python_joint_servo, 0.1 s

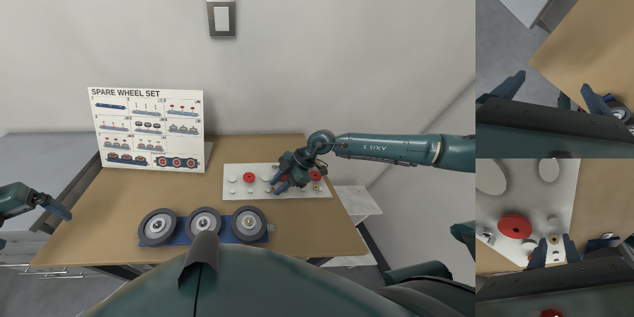R joints 82 64 -103 111 -78 54 -52, 401 -197 29, -1 47 -88, -100 -2 0, 32. L joints 102 92 -105 117 -91 89 -132, 337 431 105, -1 0 -100, 39 -92 0, 109. Torso joints 402. Base. Head -10 45. Camera 110 -14 483, 70 -12 -70, -17 -99 0
right.servo_j([1.438, 1.116, -1.790, 1.943, -1.354, 0.940, -0.911])
right.gripper.move(0.032)
left.servo_j([1.783, 1.609, -1.825, 2.045, -1.593, 1.545, -2.301])
left.gripper.move(0.109)
torso.move(0.402)
base.move(0.000, 0.000, 0.000)
head.move(-0.172, 0.781)

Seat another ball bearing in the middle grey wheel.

right.servo_j([1.430, 1.110, -1.793, 1.941, -1.363, 0.930, -0.906])
